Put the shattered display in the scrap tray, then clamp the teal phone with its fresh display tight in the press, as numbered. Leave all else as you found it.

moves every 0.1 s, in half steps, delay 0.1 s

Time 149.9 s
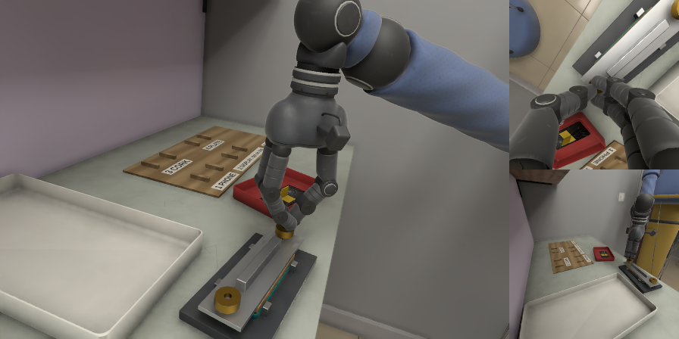C522 R524558354500600500406500466000t500492676i515505677m485505677e644527389

R500498500500406500500i500499500e496494479
R500498500503412501500t500501500m500499500e493496497
R498496501503414501500e491498501
R500496500502416499500e492498498
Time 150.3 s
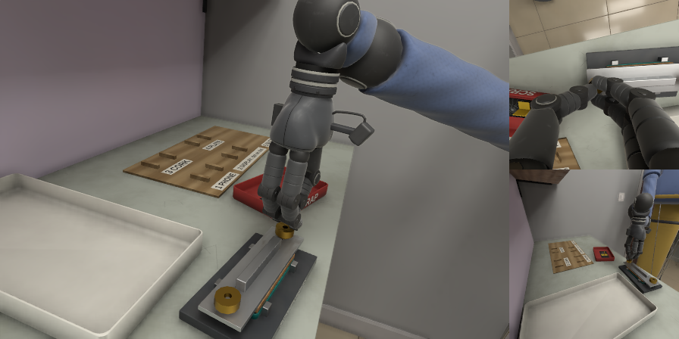C522 R524558354499600501450500413000t500493676i515506678m485506677e644527384

R500498500502416499500m500499500e493498500
R499498498500416500500e493496504
R499498498500416500500e493496500
R501496497500416500500e493496497
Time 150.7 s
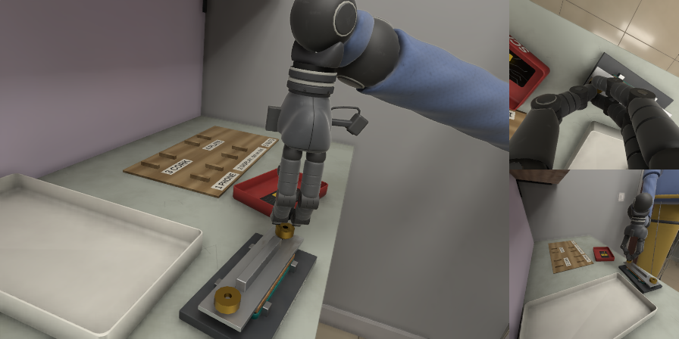C522 R523558354500600500511500401000t500493676i515506678m485506678e643526384

R501498497503416501500e493498500
R501498497503416501500e493498504
R501498497500416500500e493498504
R500496496500416500500e493496497
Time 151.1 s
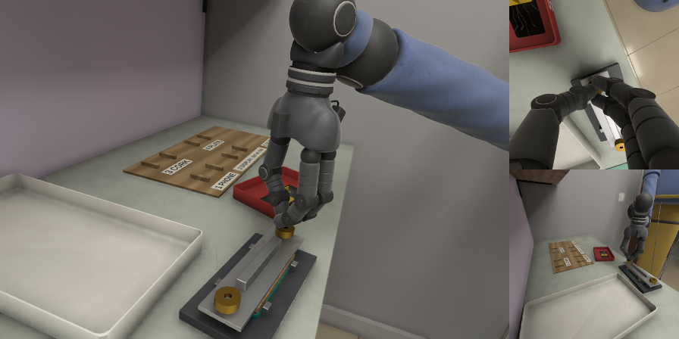C522 R522558354500600501568501426000t500493676i515506678m485506678e643526384

R501498497500426500500e495498499
R502498496500440500500
R502498496501464502500e495498503
hold
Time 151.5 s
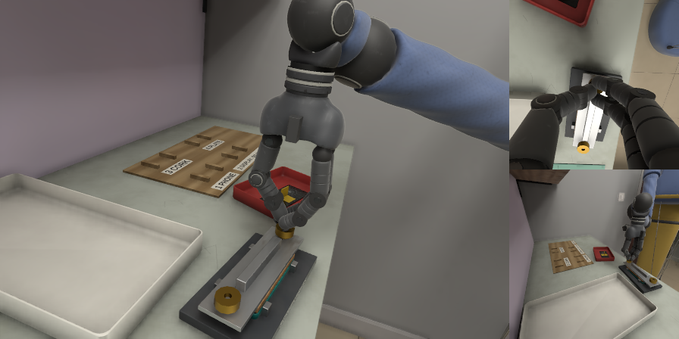C522 R522558354500600500595500468000t500493676i515506678m485506678e643526383

R503498501502498499500
hold
R502496499500500500500
hold
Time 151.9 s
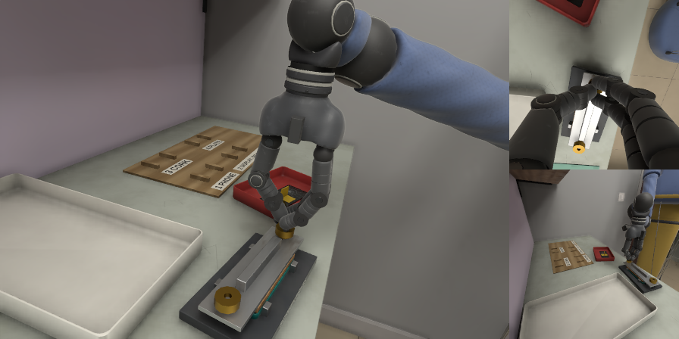C522 R522558354500600501596500471000t500493676i515506678m485506678e642526383

hold
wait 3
R501504497
R502510496
R503514498
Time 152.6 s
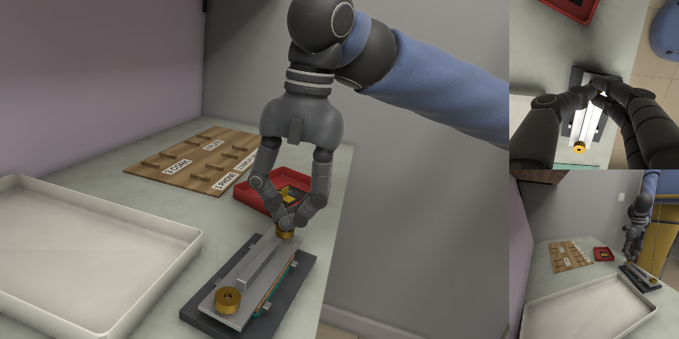C522 R522559353500600501596500471000t500493676i515506678m485506678e643526383

R502514499500504500500
R503514501500526500500t500505498i500496498m500496498
R503514501500552500500t500511495i500491496m500491496
R504514502500576500500t500513494i500490496m500490496
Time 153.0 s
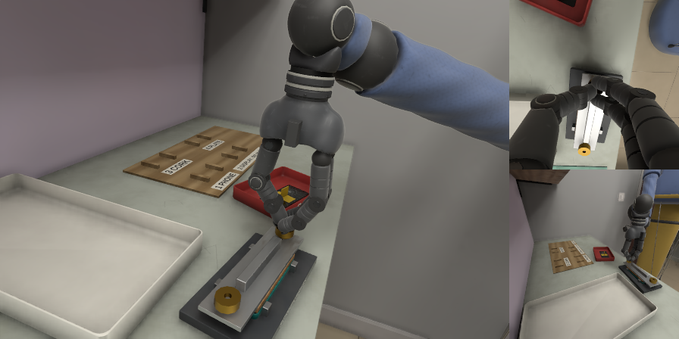C522 R522559353499600500591501458000t500493675i515505677m485505677e642526385

R507514503500592500500t500511495m500489496
R508514502498602501500t500510496i500492497m500492497
R508514502498604501500t500511495
R507514500499602498500i500492496m500492496
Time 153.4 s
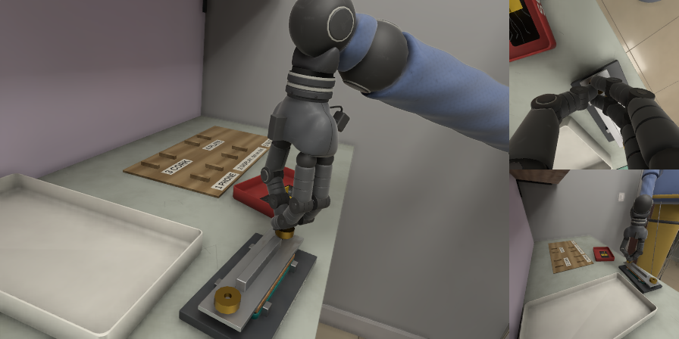C522 R522559354499600501544501410000t500494675i515504677m485504677e642527392

R507514500499604498500e490502537
R508514498498602501500e491502538
R508514498498602501500e490500534
R507514496497604499500e487496529
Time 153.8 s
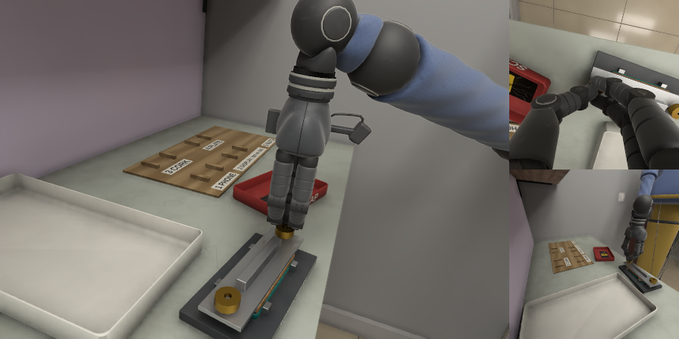C522 R523560354499600501470501405000t500494675i515504676m485504677e640527400

R506514494497604499500e485494525
R506514494498602501500e484494524
R506514494500602500500e483494522
R503512493500604500500e479492520
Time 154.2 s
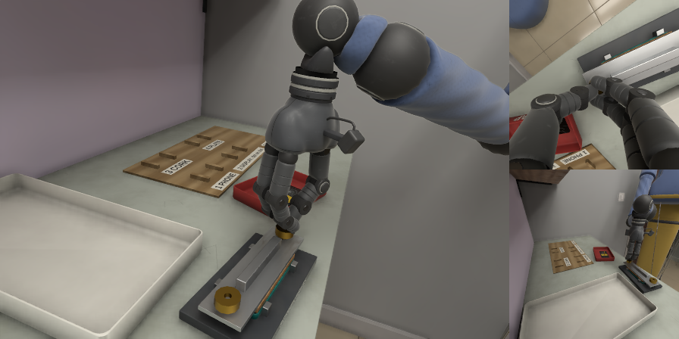C522 R524560354500600500412500452000t500495674i515504676m485504677e635526407

R503512493498602501500e477488521
R503512493499602503500e476486519
R501512495498604501500e474486516
R500512496498604501500
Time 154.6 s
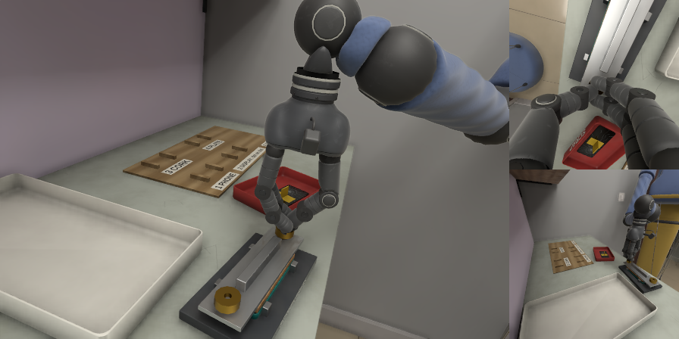C522 R524560353500600501403499526000t500495674i515504676m485504676e629523412

R500512496500602500500
R500512496500600500500
R498512497500600500500e485490502
R499512498500598500500e497498495
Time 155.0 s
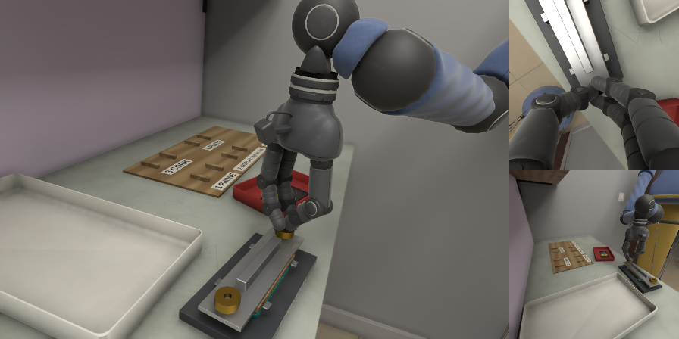C522 R524560352500600500448500585000t500495674i515504676m485504676e622519417

R499512498499598503500e504502491
R499512498499598503500e504504491
R498512501500598500500e504504491
R498512501500598500500e504504491
